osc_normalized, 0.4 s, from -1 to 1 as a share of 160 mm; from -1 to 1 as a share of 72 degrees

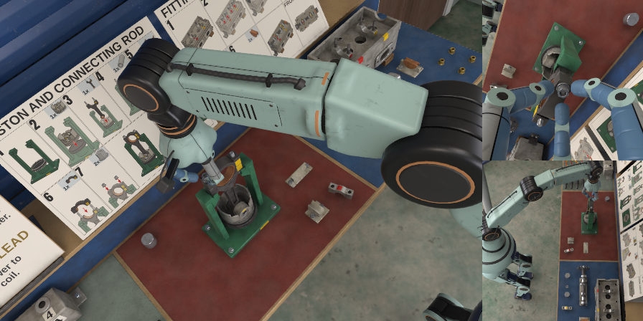R 568 221 273, 0 -1 -100, 100 -2 0, 24, tips 0 -20 146, 17 10 146, -17 9 146. Base. Camera 188 358 863, 48 -28 -83, -70 -70 -17

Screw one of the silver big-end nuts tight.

[0.001, -0.005, -0.001, 0.001, 0.005, 0.633, 0.67, 0.000, 0.000, 0.000, 0.000, 0.000, 0.000, 0.000, 0.000, 0.000, 0.000, 0.000, 0.000]
